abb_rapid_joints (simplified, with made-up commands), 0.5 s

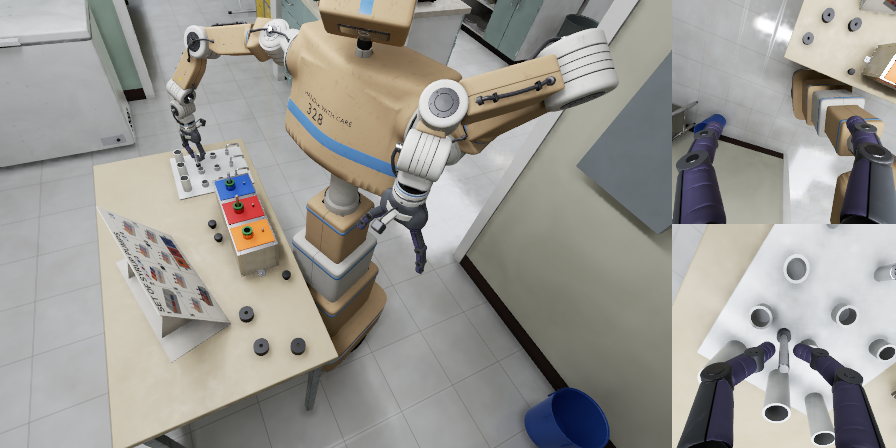R joints 52 72 -120 63 -23 14 -9, 184 -636 61, 0 0 -100, -22 98 0, 18, tips 0 -17 146, 0 17 147. L joints -9 146 26 126 -54 47 -110, 287 331 517, 0 0 -100, 0 -100 0, 126, tips 0 74 146, 0 -74 147. Torso joints 663. Base. Camera 710 488 1093, -52 -36 -78, -67 74 10
T_ROB_R: MoveAbsJ [51.7,72.3,-120.0,62.9,-23.2,14.0,-9.1], v10, fine, tool0;
T_ROB_R: g_MoveTo 17.9;
T_ROB_R: Set_thumb [0.0,-17.1,146.3];
T_ROB_R: Set_index [0.0,17.4,146.8];
T_ROB_L: MoveAbsJ [-8.5,146.5,25.7,125.8,-54.2,46.7,-110.1], v10, fine, tool0;
T_ROB_L: g_MoveTo 126.1;
T_ROB_L: Set_thumb [0.0,74.5,146.1];
T_ROB_L: Set_index [0.0,-74.1,146.6];
Set_torso [663.1];
Set_base [0.0,0.0,0.0];

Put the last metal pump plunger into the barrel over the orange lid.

T_ROB_R: MoveAbsJ [50.9,71.8,-119.9,62.3,-22.5,14.1,-8.8], v10, fine, tool0;
T_ROB_R: g_MoveTo 0.0;
T_ROB_R: Set_thumb [0.0,-11.1,146.4];
T_ROB_R: Set_index [0.0,10.1,147.0];
T_ROB_L: Set_thumb [0.0,74.5,146.0];
Set_base [-0.1,0.0,0.0];
